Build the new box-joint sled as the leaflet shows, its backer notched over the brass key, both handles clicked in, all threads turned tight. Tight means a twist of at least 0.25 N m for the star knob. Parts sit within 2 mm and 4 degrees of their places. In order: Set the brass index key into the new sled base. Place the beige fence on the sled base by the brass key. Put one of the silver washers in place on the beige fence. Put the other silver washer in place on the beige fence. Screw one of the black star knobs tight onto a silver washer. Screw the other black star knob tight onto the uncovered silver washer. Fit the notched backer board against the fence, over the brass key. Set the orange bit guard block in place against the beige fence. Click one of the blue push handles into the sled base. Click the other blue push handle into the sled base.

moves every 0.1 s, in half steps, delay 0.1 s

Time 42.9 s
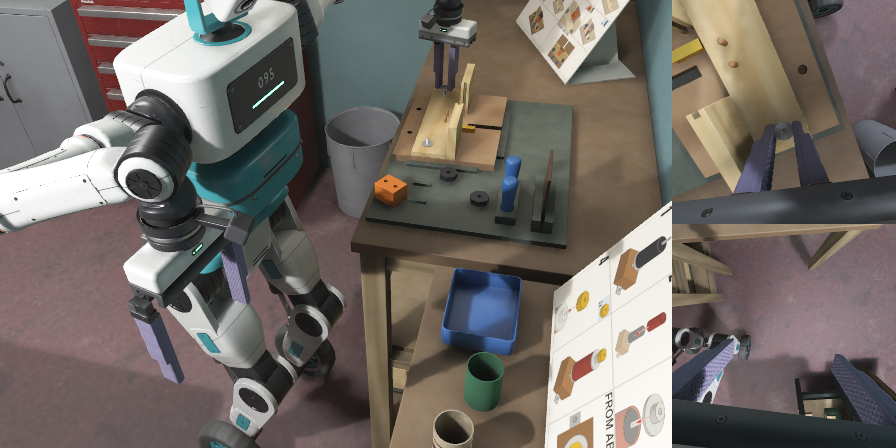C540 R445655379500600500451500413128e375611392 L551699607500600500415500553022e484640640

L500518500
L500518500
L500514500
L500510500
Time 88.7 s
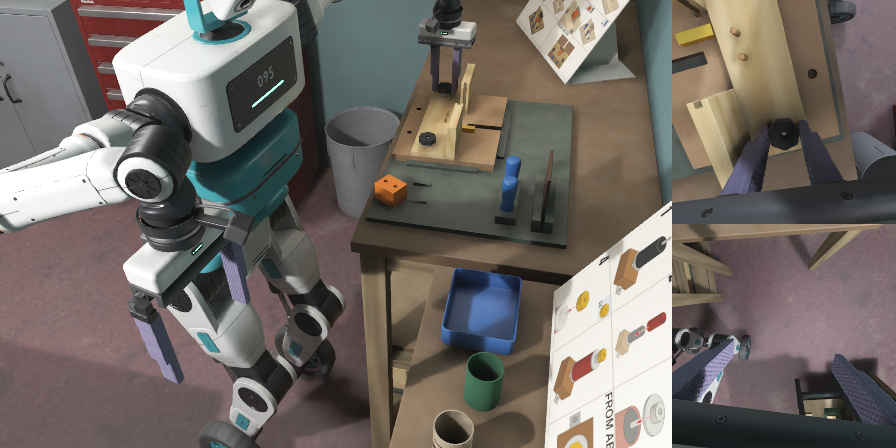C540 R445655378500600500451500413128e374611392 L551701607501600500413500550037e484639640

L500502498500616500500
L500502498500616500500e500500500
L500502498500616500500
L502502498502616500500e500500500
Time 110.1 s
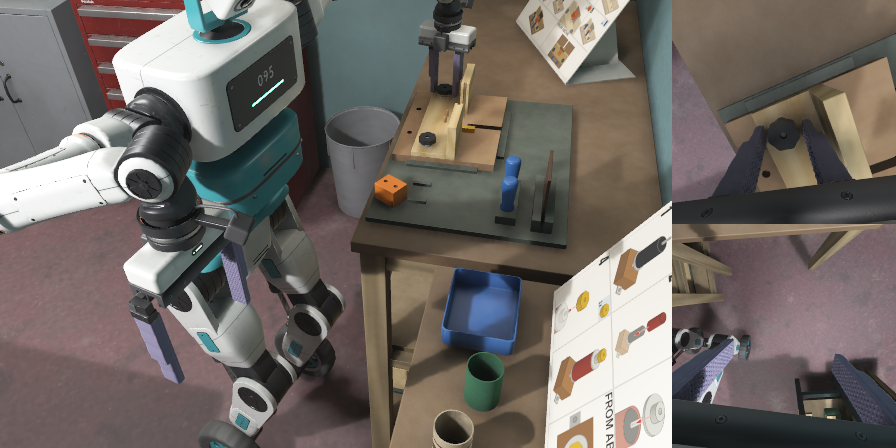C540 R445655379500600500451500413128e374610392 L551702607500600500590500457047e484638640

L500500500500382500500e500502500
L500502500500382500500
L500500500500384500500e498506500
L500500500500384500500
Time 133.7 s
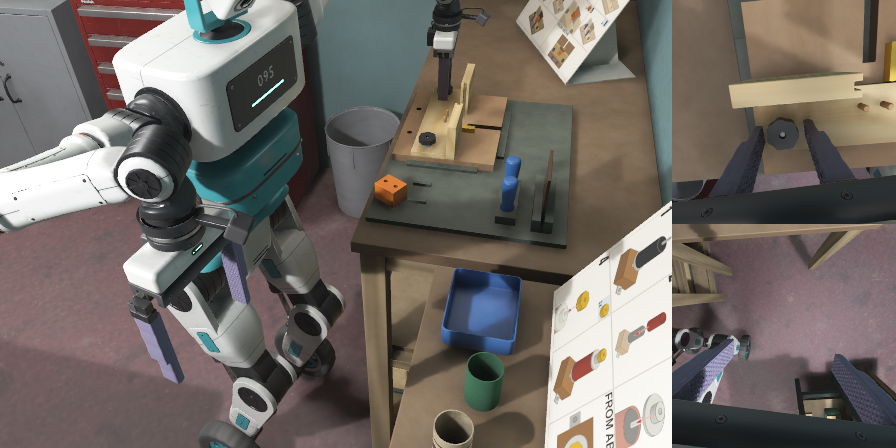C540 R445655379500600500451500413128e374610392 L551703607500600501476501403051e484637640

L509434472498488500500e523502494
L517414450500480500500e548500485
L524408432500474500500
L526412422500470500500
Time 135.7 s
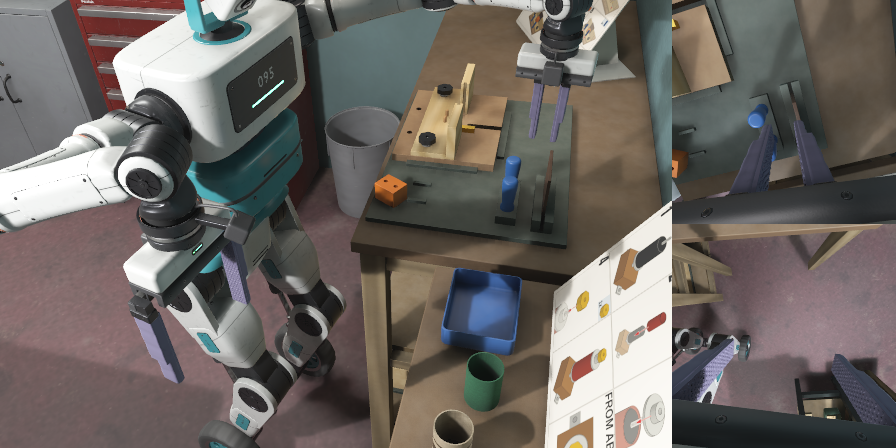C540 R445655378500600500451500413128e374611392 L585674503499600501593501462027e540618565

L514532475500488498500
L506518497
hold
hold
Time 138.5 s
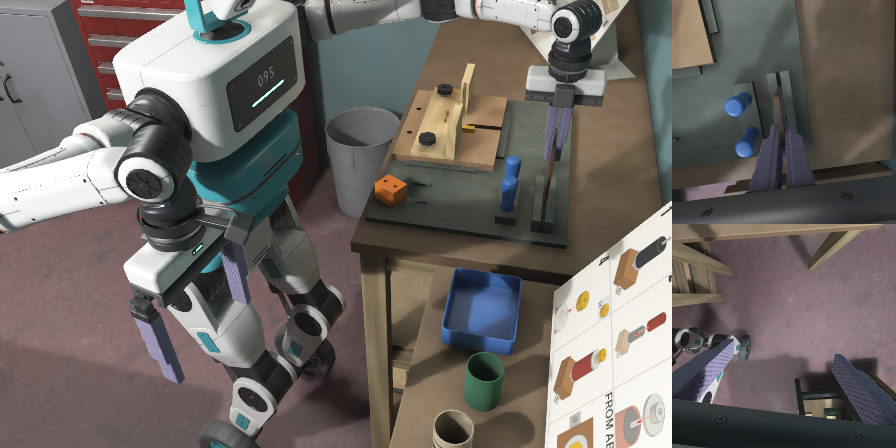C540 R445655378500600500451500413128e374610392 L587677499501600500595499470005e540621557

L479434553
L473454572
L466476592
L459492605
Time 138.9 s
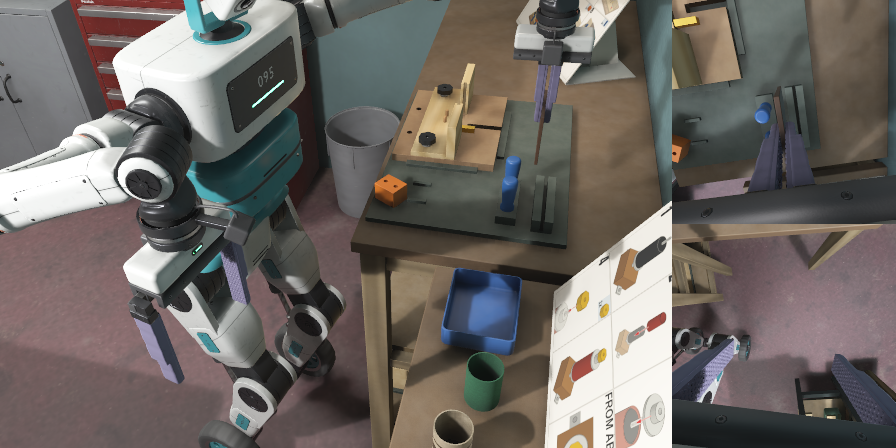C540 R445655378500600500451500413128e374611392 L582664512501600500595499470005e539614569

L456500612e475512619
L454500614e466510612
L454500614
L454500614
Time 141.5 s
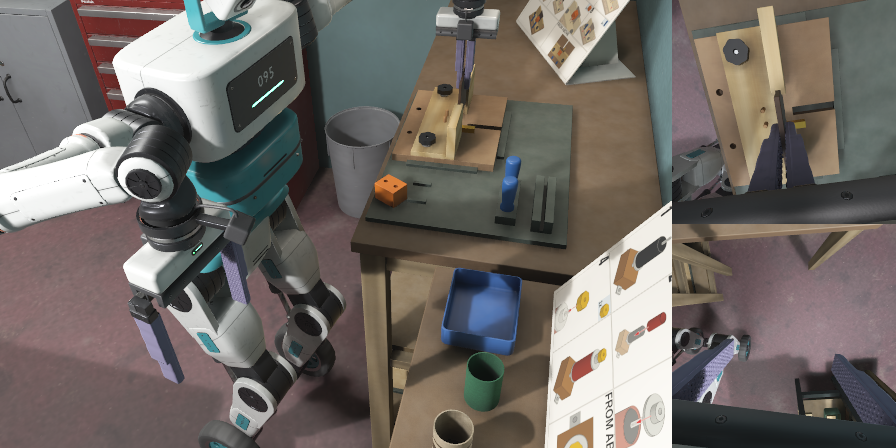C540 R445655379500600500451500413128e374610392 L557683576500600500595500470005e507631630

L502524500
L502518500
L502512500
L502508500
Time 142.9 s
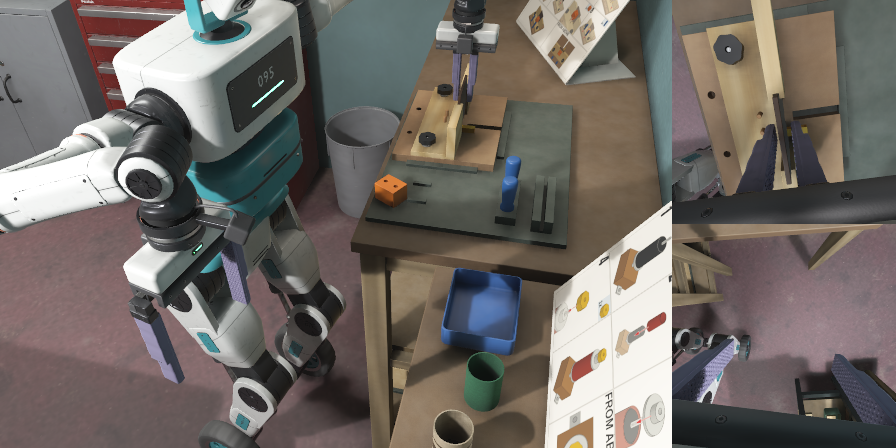C540 R445655379500600500451500413128e374611392 L557689576500600500595500470019e507632630

hold
L500484500
L500464498
L490442488500502500500
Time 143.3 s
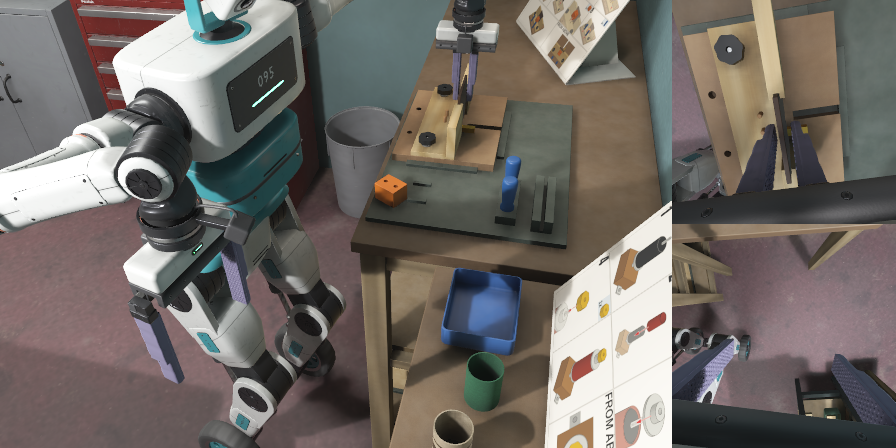C540 R445655379500600500451500413128e374610392 L557688576500600500595500470019e507631630

L478432471500506500525
L459450445500514500500
L441478423500520500540
L433500413500522502534e530482474
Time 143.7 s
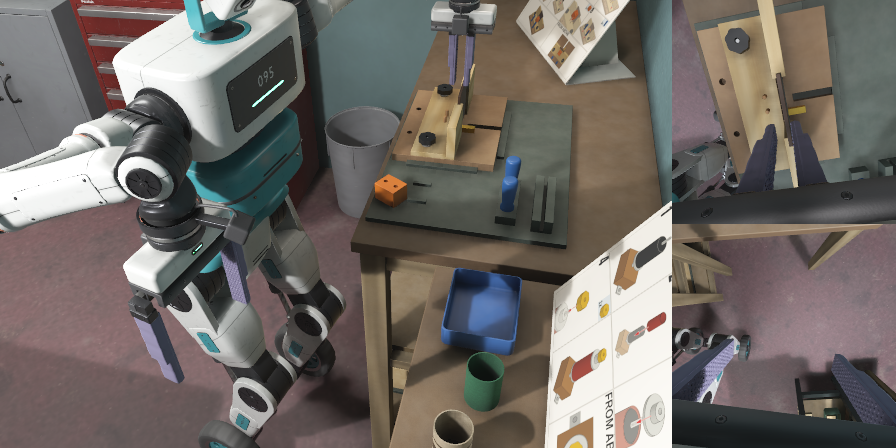C540 R445655379500600500451500413128e374610392 L552676569500600500594500465027e510629627

L432514409500522502519e537474467
L433522411500520500500e541478460
L431528411498520500500
L431534411498522502500
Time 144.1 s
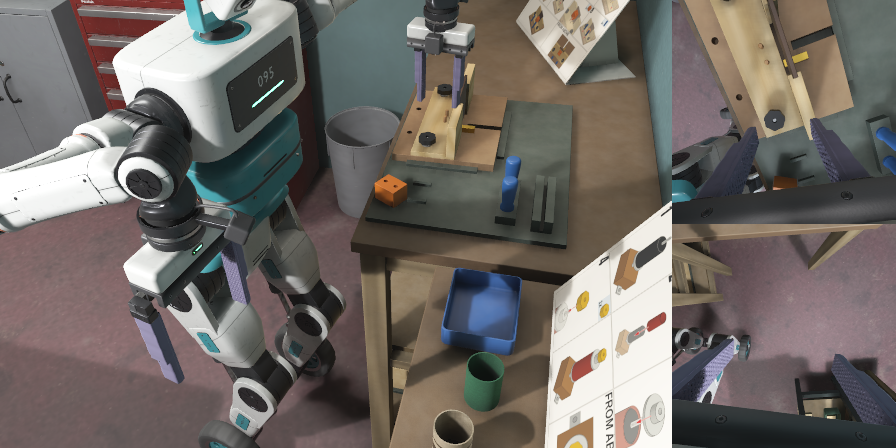C540 R445655378500600500451500413128e374610392 L538678550501600501587500451068e518625620

L433536411498522502500
L433538411498522502500e554484419
L433538411498520502500e553486411
L437538414498520500500e547490404
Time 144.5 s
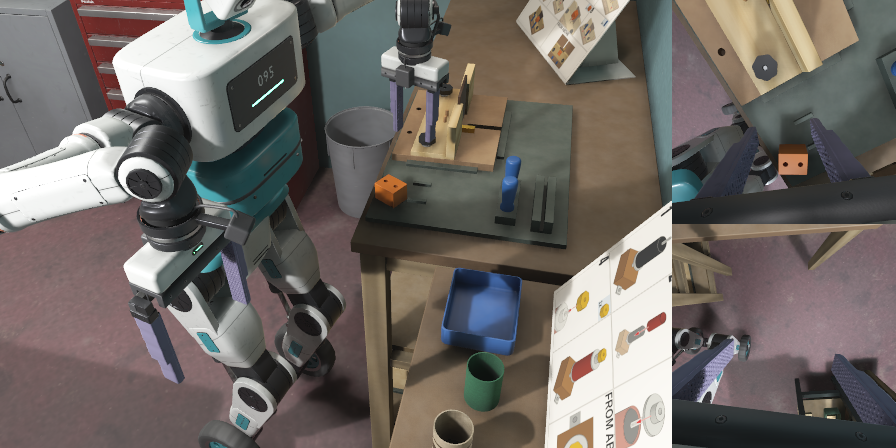C540 R445655379500600500451500413128e374610392 L523685531500600501578501437068e530622605

L441538423498518500500
L460536448498512502500
L481532475496506503500
L495520493
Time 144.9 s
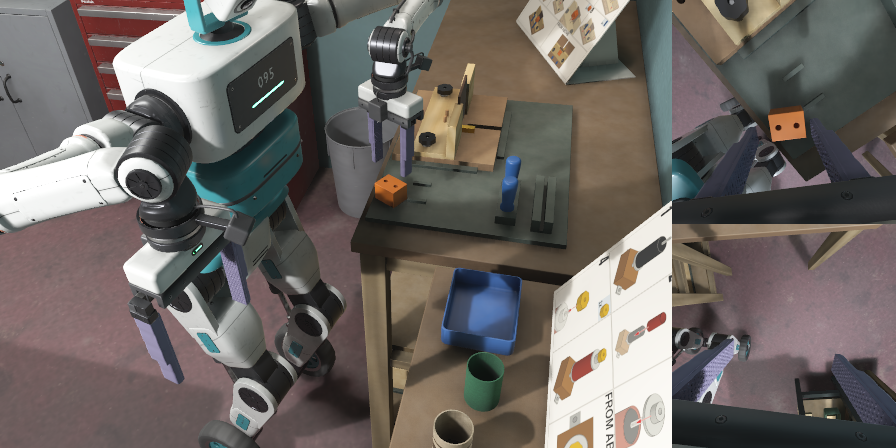C540 R445655378500600500451500413128e375611392 L511693515500600501569501428068e538621585

L500506498
L500500498500500500500
L500500500
L502502500
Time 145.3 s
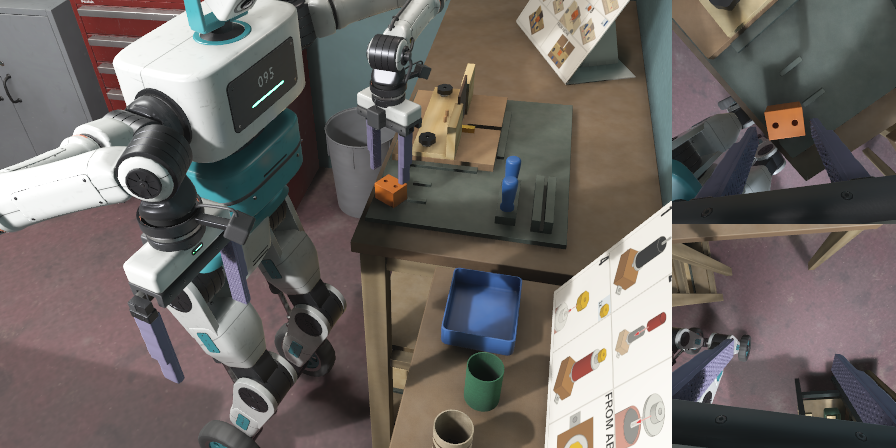C540 R445655379500600500451500413128e375611392 L510695514500600500568500427068e539622584

L504512499
L504524499
L502536500
L502542500
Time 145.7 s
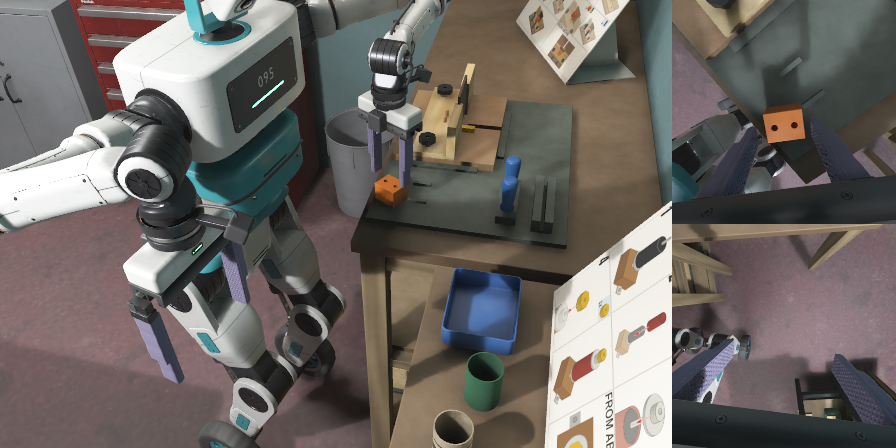C540 R445655379500600500451500413128e374611392 L511698514500600500568500427068e539624584

L500540500
L500534498
L500524500
L500514500
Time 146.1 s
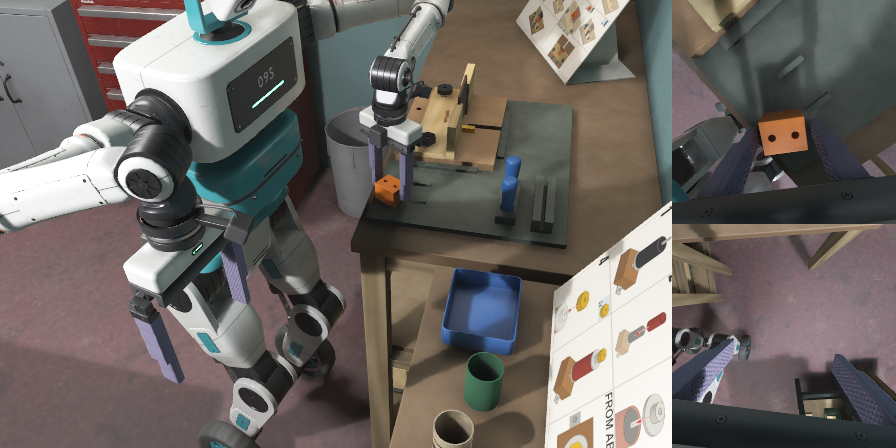C540 R445655379500600500451500413128e374611392 L511707514500600500568500427068e540628583

hold
hold
L500500500500500500460
L500500500500500500460
L500500500500500500460
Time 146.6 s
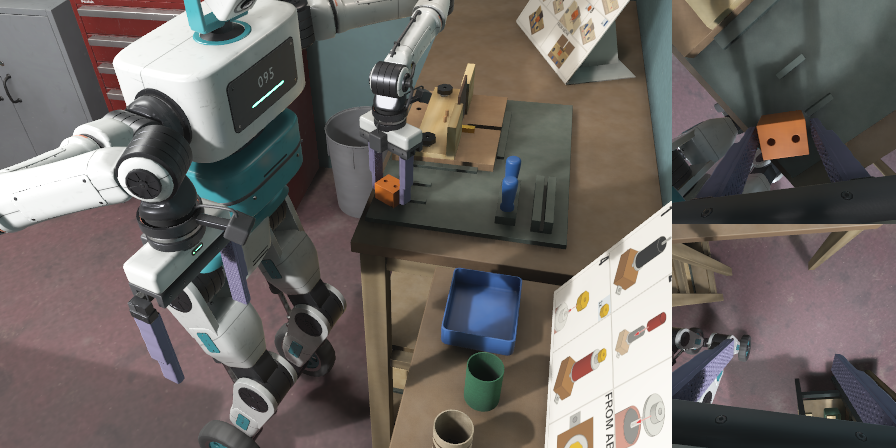C540 R445655379500600500451500413128e374611392 L511708514500600500568500427068e540629583

L500500500500500500460
L500500500500500500490
L500500500500500500490
L500500500500500500490
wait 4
L511474524500510500500
L522450553500522500500
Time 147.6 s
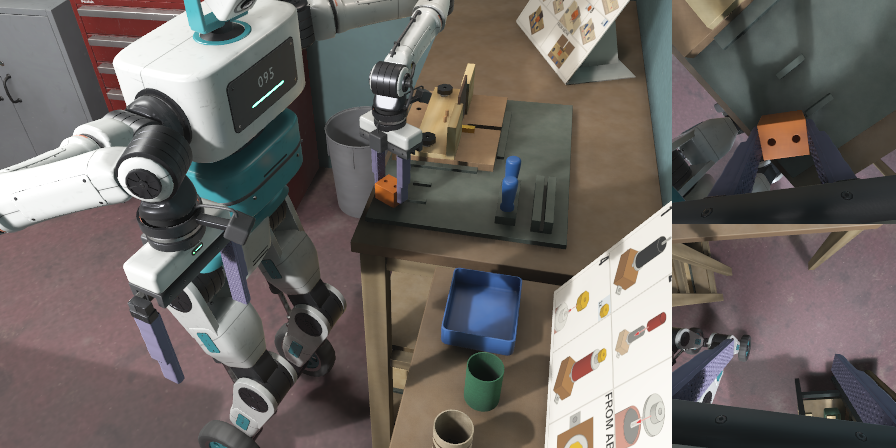C540 R445655379500600500451500413128e374611392 L511708514500600500568500427053e540629583

L531438578500532500500
L538438593500540500500e442478616
L541450602502544500500
L542466606502546500500
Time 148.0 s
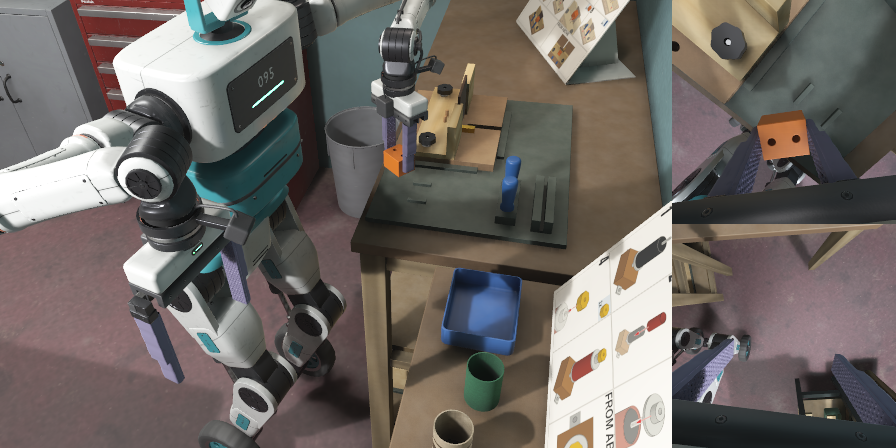C540 R445655379500600500451500413128e374611392 L518696529500600499550499414053e531625604

L549484609502548500500
L557496609502550500500
L566500606502550500500
L576500600502550500500
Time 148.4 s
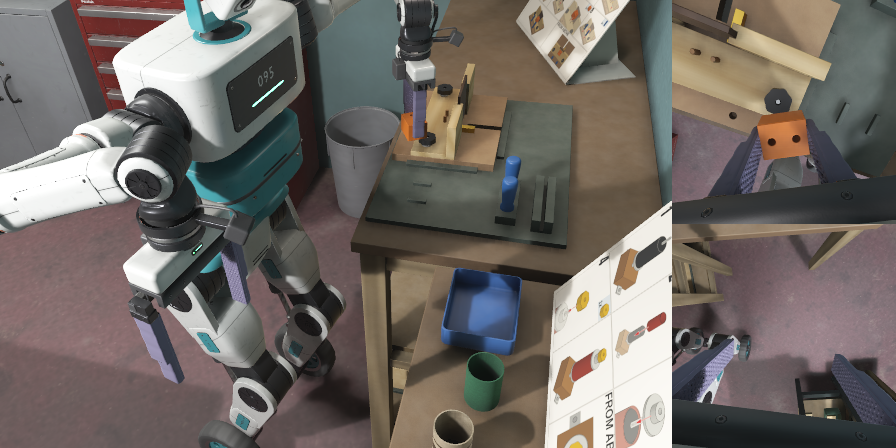C540 R445655379500600500451500413128e374611392 L528692553499600499516499401053e512630626

L581502597502550498500
L578504589502548498500
L557512565504534497500
L533520537504520499500
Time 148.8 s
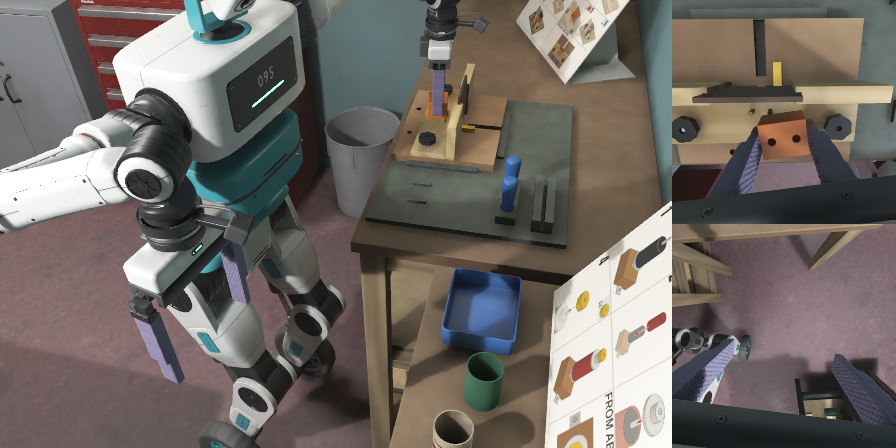C540 R445655379500600500451500413128e374611392 L544692573499600499479499402053e500633634

L515516514
L505506503
L500502500500500498500
L500500500
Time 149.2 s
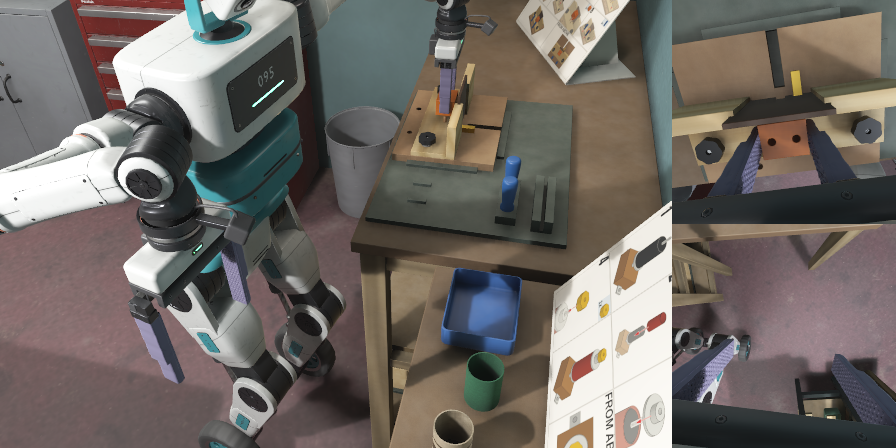C540 R445655379500600500451500413128e374611392 L548695578499600500471500404053e500633634

hold
L500500500
L500504498
L500508498
L500510498
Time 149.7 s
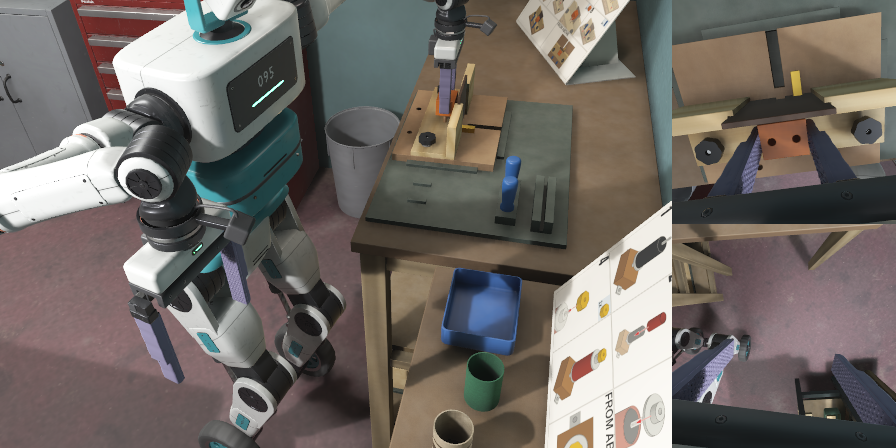C540 R445655379500600500451500413128e374610392 L548695578500600500471500404053e499633634

L500512500
L500516500
L500518500
L502518498
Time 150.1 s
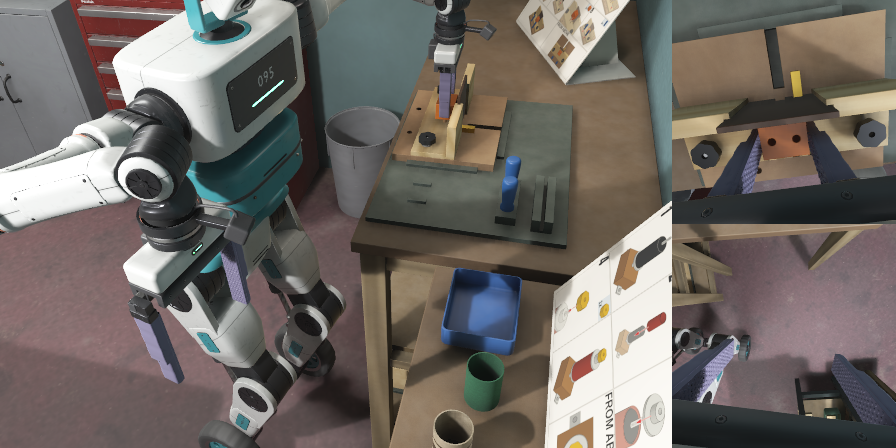C540 R445655379500600500451500413128e374610392 L548698578500600500471500404053e499633634

L502512498
L502508498
hold
hold
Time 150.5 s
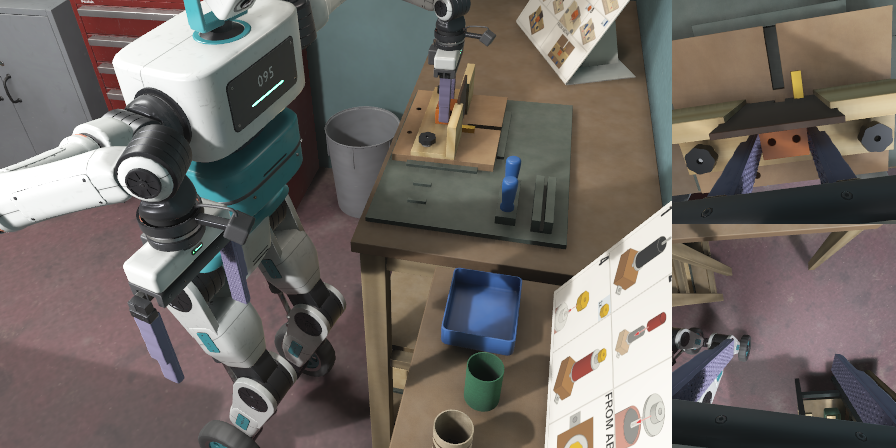C540 R445655379500600500451500413128e374610392 L548701578500600500471500404053e499633634

L502502498498500500514
hold
hold
hold
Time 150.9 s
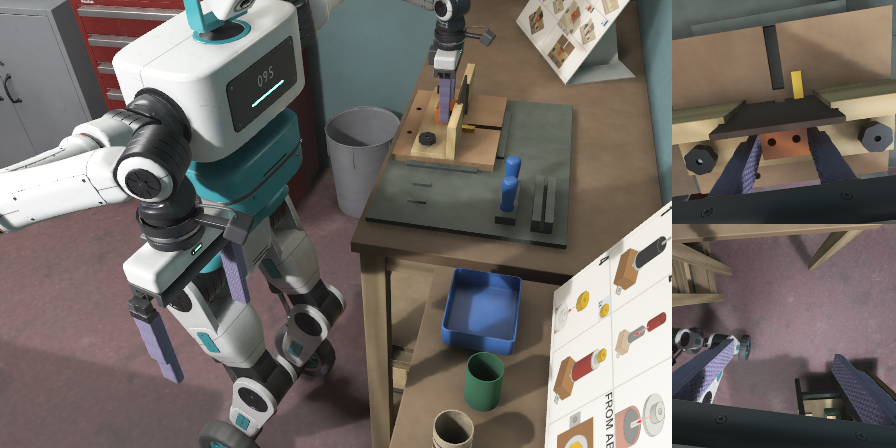C540 R445655379500600500451500413128e374610392 L549701578500600500470500404063e499633634

hold
hold
L500478500
L500452500
L500424498500498500500
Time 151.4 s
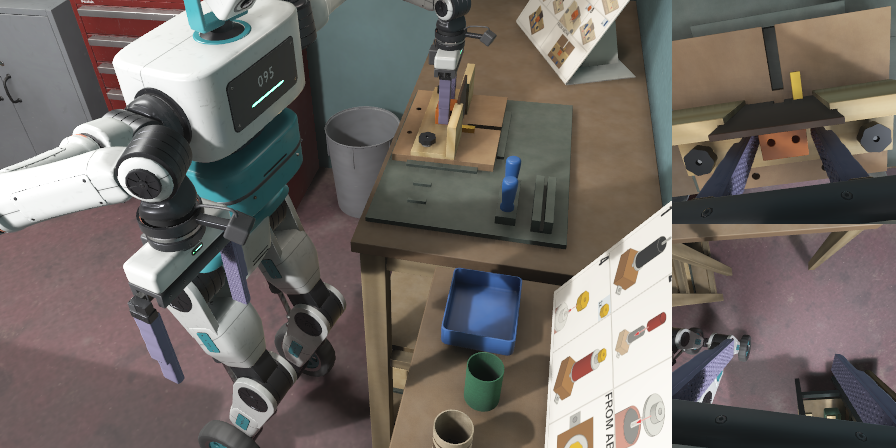C540 R445655379500600500451500413128e374611392 L549699578500600500470500404067e499633634

L503406493500492500497
L509412480500480500500
L512430467502466500500
L519456448502448502500
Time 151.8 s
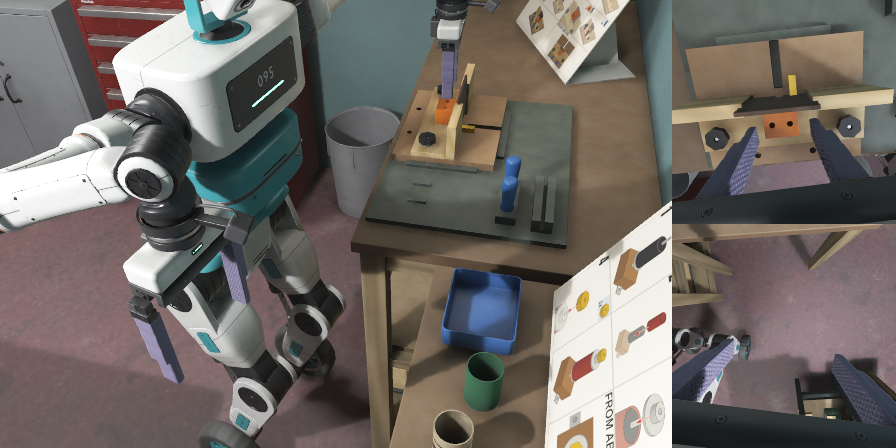C540 R445655379500600500451500413128e374610392 L549681576500600499478499403067e503632632

L526478432500432502493e557476457
L529494424500422500500e556472453
L530498419500418500496e557474447
L530500419500416500500e555478443
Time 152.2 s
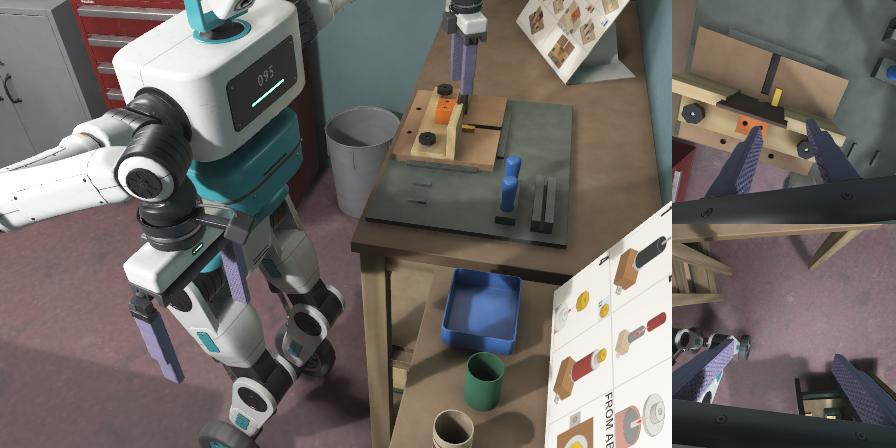C540 R445655379500600500451500413128e374610392 L554675562500600500525500403057e515627623

L530502419500414500496e550478440
L529502417500414498500e545476437
L529500417500416498497e543478433
L532500419500416498500
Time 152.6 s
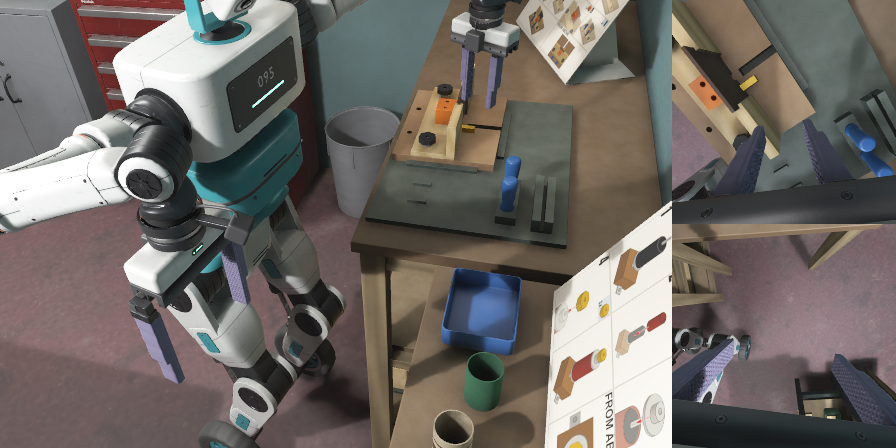C540 R445655379500600500451500413128e374611392 L561675544500600501578501438049e527621609

L532504419498416500500
L530510419498416498500
L530516419500416498500
L528524422500418500500
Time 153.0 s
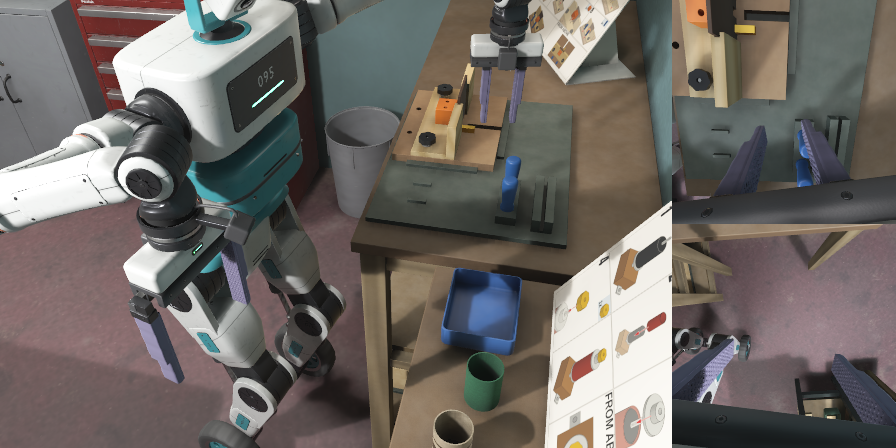C540 R445655379500600500451500413128e374610392 L568676526500600500600500496046e535619593

L526530430500428500497e516498434
L516530456500454498497
L507526482500480498497
L502516498
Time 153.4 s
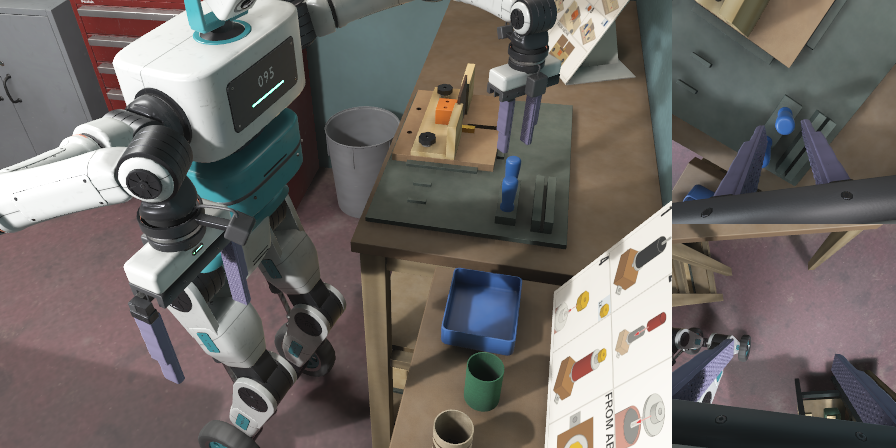C540 R445655378500600500451500413128e374610392 L573682512499600501589500545042e539619578

hold
L500500500
hold
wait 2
L502516502
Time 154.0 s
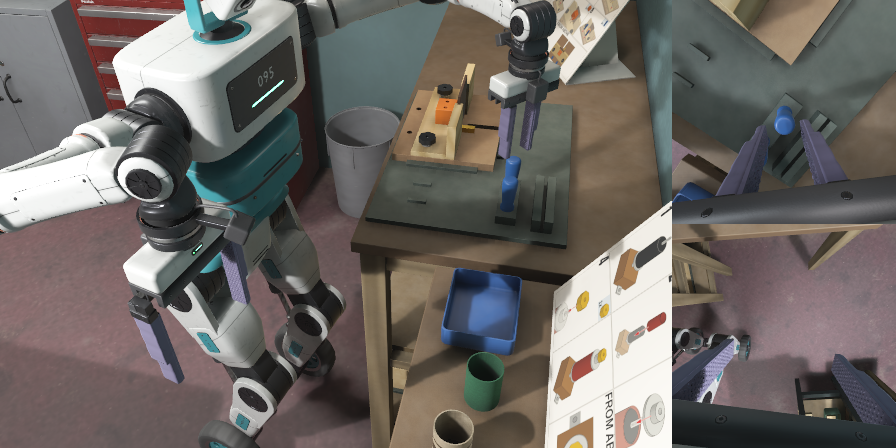C540 R445655379500600500451500413128e374610392 L573684511500600500588500547043e540620578

L502532502498500500500
L500542502
L500546502
L500544500
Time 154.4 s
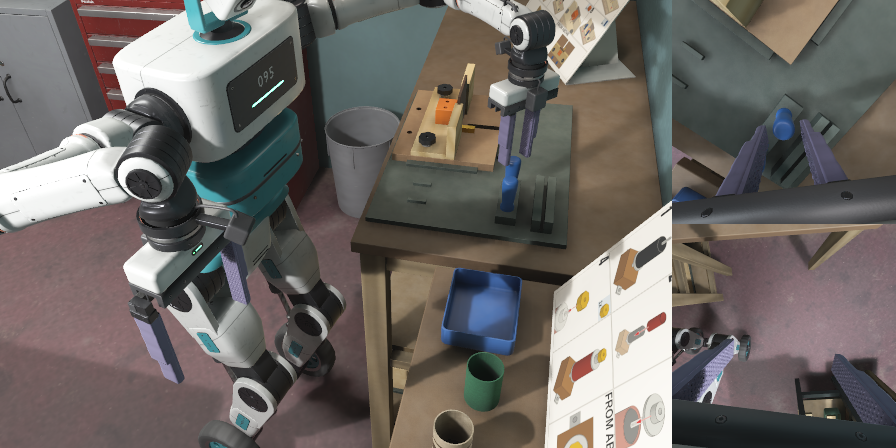C540 R445655379500600500451500413128e374611392 L573690512500600500588501547043e540622579

L500538500
L500524500
L500514500
hold
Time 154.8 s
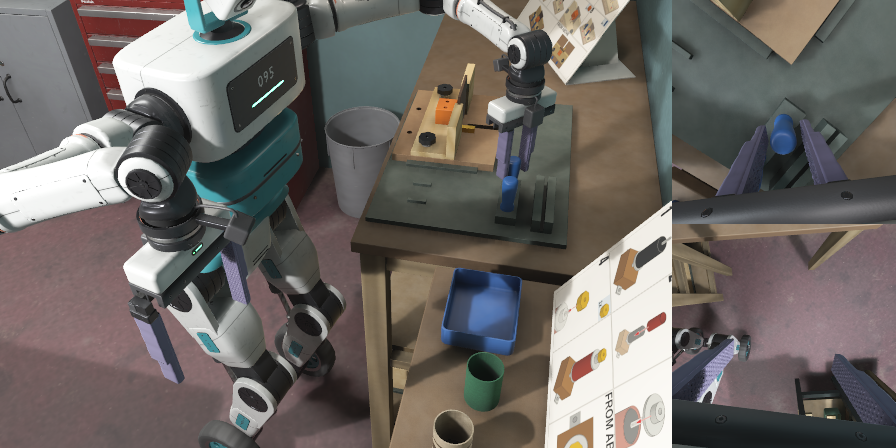C540 R445655379500600500451500413128e374611392 L573698512500600500588501547043e540626579

L500502500
L500500500500500500460
L500500500500500500460
L500500500500500500460
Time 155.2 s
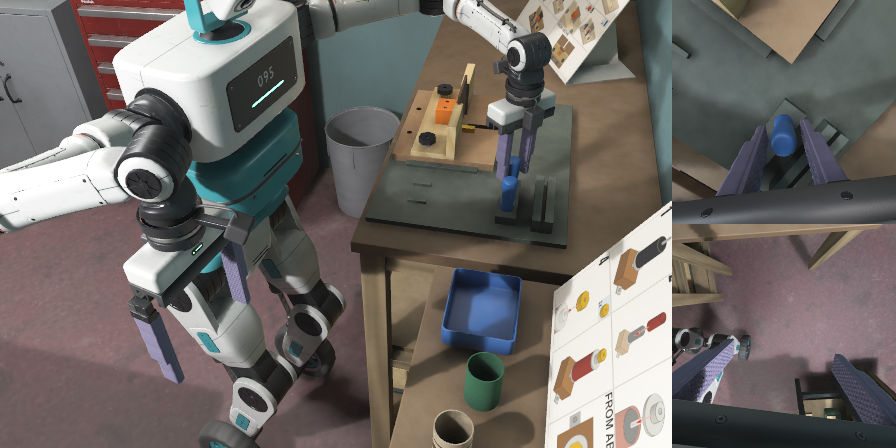C540 R445655379500600500451500413128e374610392 L573699512500600500588500547043e540626579

L500500500500500500469
hold
hold
L500476500
L496450503e497476505
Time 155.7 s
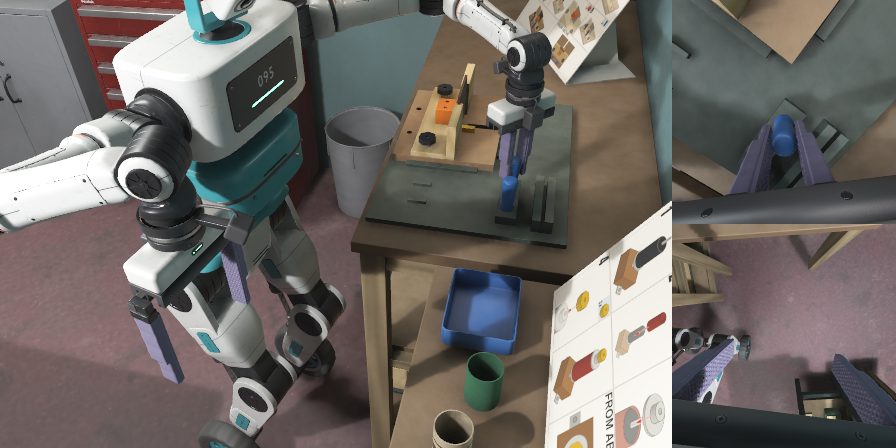C540 R445655379500600500451500413128e374610392 L573699512500600500588501547028e540626579

L477438510e491466520
L455442523
L426464538
L404486550500500500500
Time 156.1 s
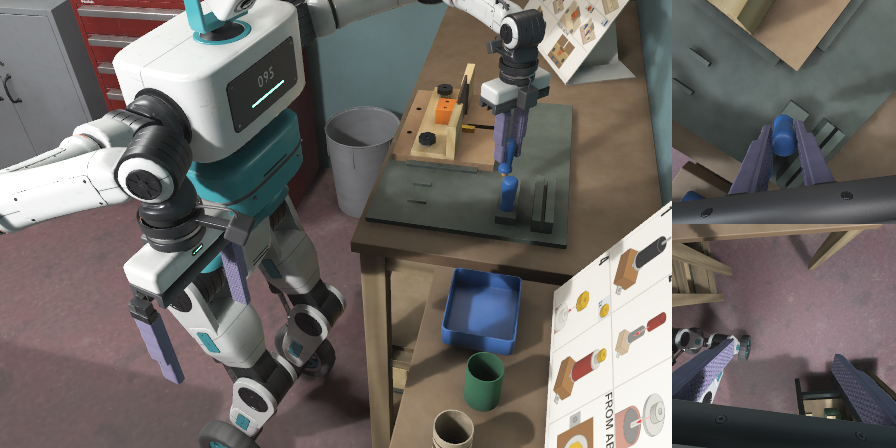C540 R445655378500600500451500413128e374611392 L568687514500600499588500547028e539621584

L393498557
L393500557e468502571
L400502563e464502568
L411502569
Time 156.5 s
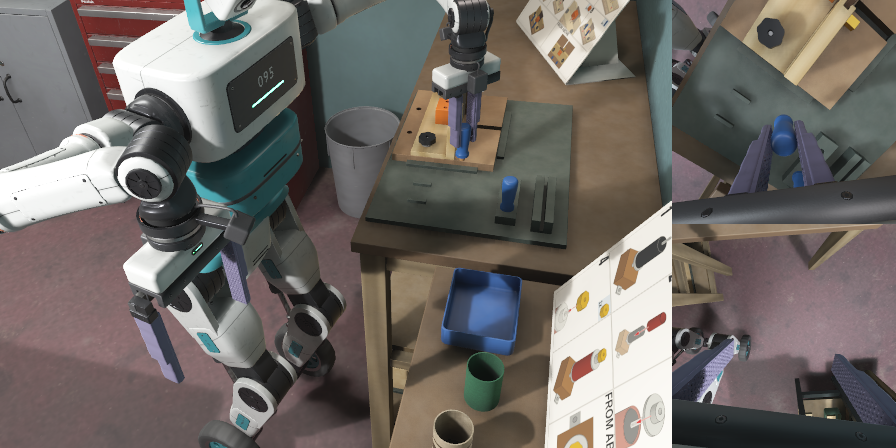C540 R445655379500600500451500413128e374610392 L546685526502600499588499547028e532621600

L430500584
L449500597
L465500608
L477504616502500500500
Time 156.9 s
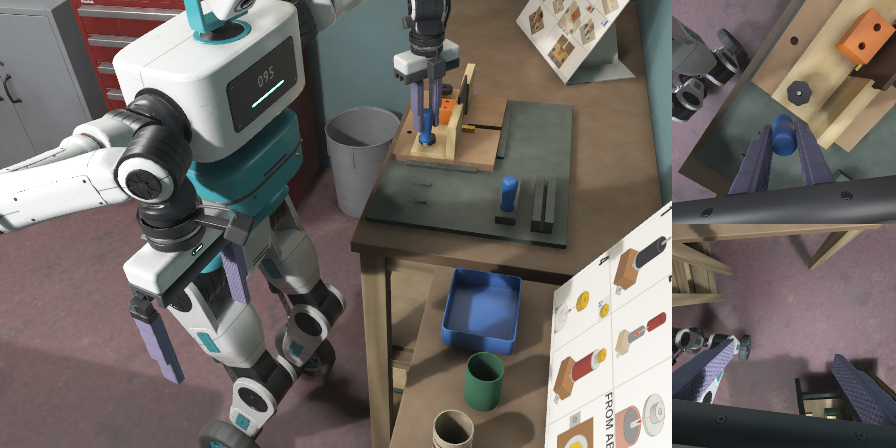C540 R445655378500600500451500413128e374611392 L531685544501600499588500547028e520625619

L484520613
L486538600
L492540565
L497532527
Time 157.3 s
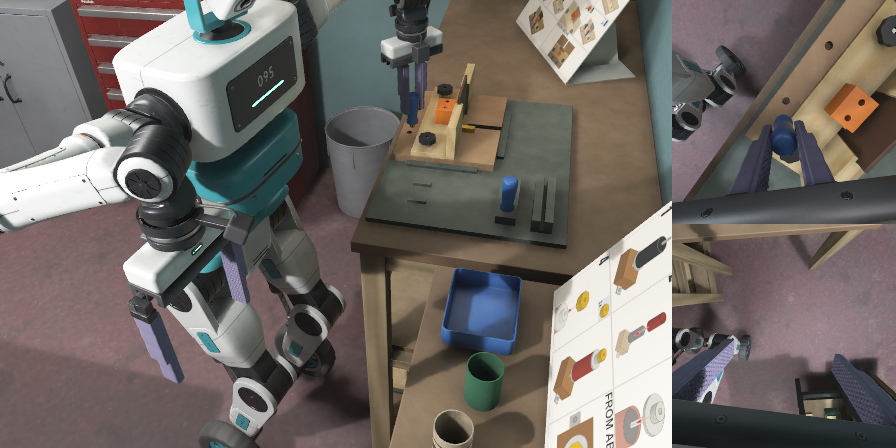C540 R445655379500600500451500413128e374611392 L526689567501600499588499547028e496635636

L501518506
hold
L500500500
hold
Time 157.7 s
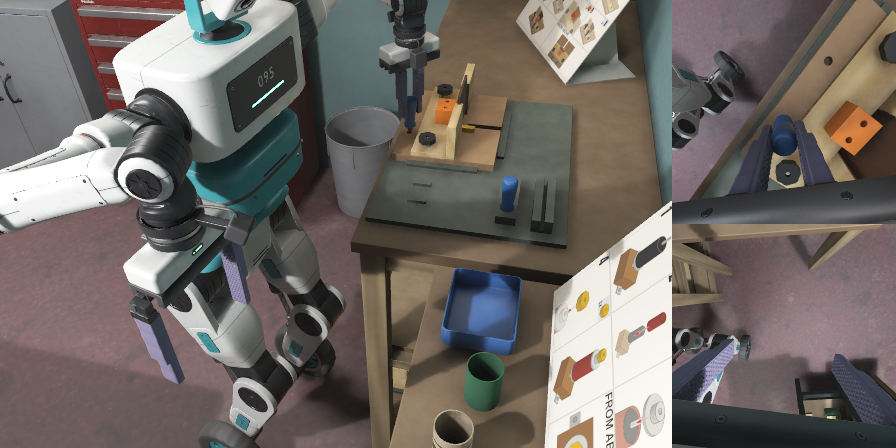C540 R445655379500600500451500413128e374611392 L526694570501600500588499547028e492636637

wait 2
L500502502
L498506502
L498510502
L500510500
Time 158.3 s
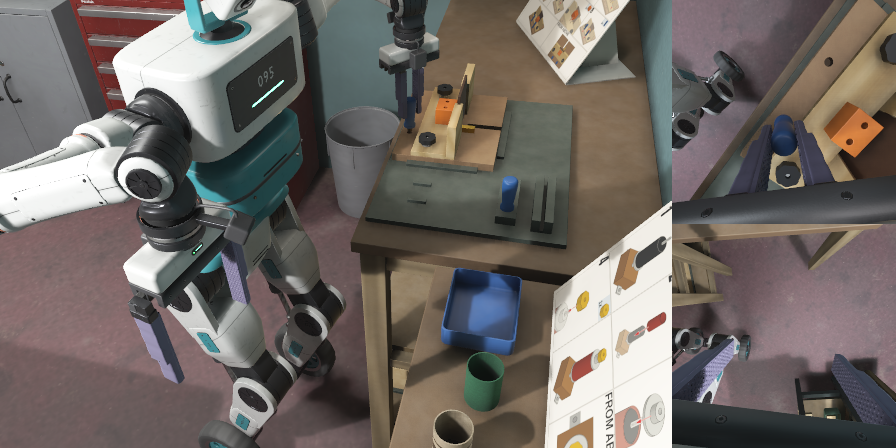C540 R445655379500600500451500413128e374610392 L526695571501600500588499547028e492636638

L500510500
L500510500
L500508500
hold
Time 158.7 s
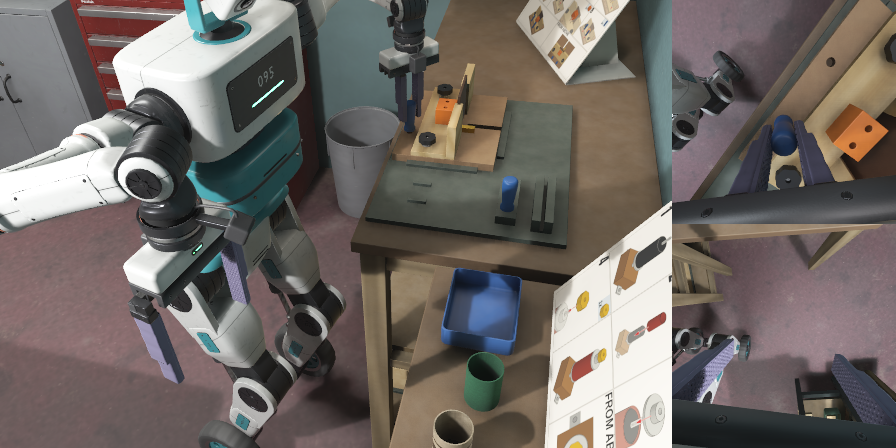C540 R445655379500600500451500413128e374610392 L526697571501600500588499547028e491636638

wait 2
L500502500
L500504500
L500508500
L500512500e500510498
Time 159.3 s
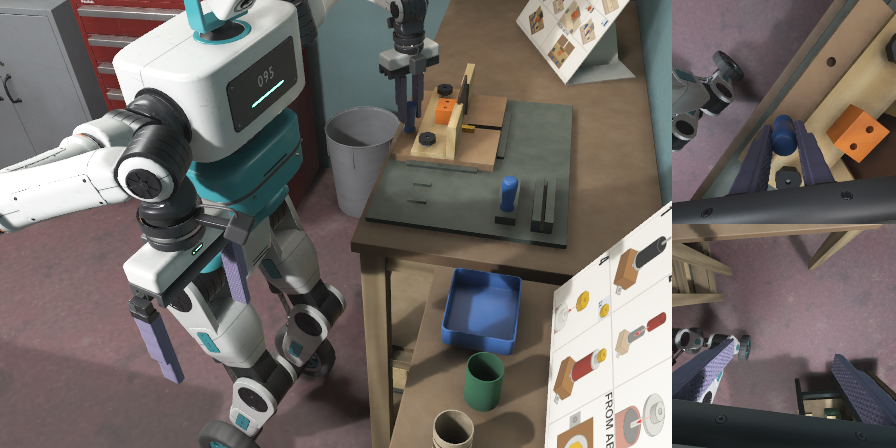C540 R445655379500600500451500413128e374610392 L526698571501600500588499547028e491636638

L500516500e498510500
L500518500
L500520502
L500522502
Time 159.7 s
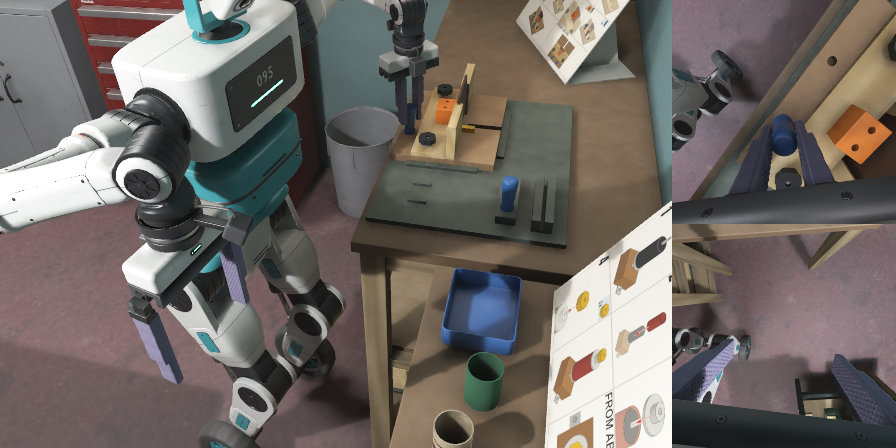C540 R444655378500600500451500413128e374610392 L526699571502600500588499547028e491637638

hold
hold
L498518502
hold
hold
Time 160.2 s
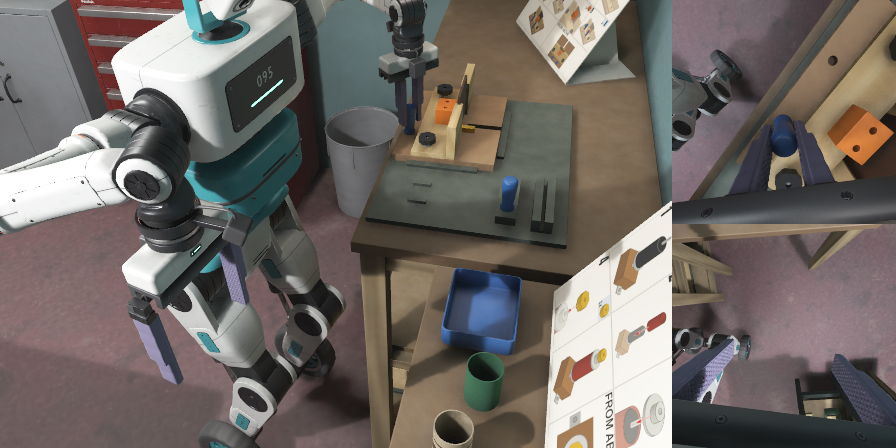C540 R444655378500600500451500413128e374611392 L526699571502600499588498547028e491637638

L498516502
L498512502
L498508502
L498502502
L498500502
L498496502
hold
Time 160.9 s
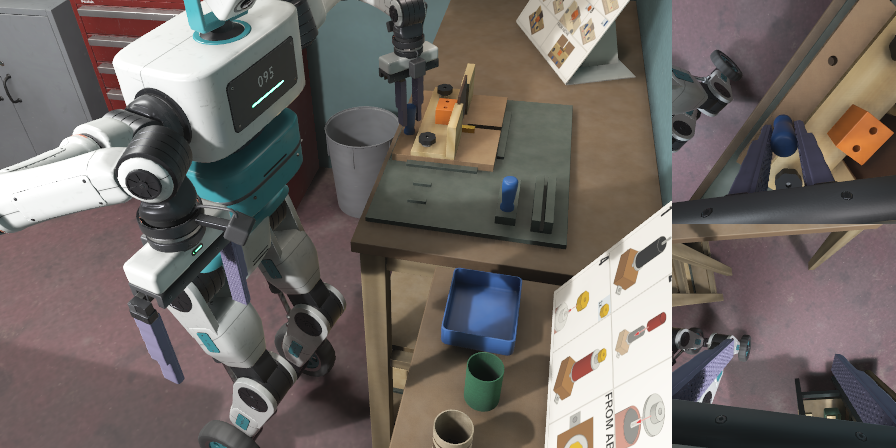C540 R445655378500600500451500413128e374611392 L526699571502600500588498547028e491637638

hold
L500496502500500502514
hold
hold
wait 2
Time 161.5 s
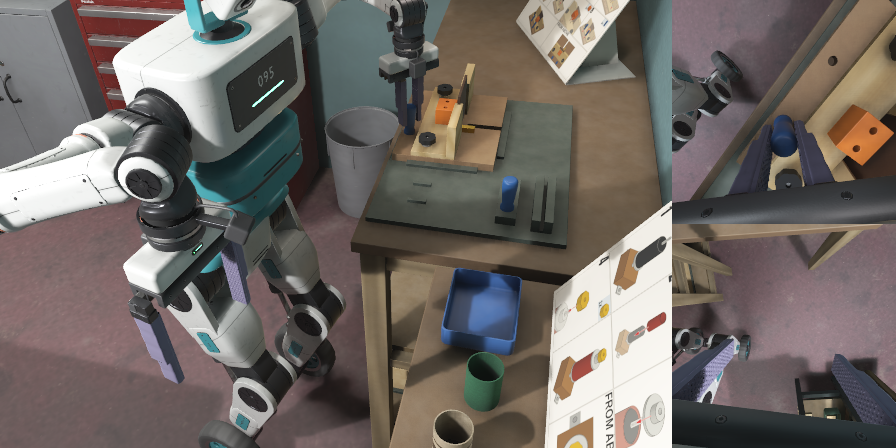C540 R445655378500600500451500413128e374610392 L526699571502600500588498547029e491637638

hold
hold
hold
L500484500
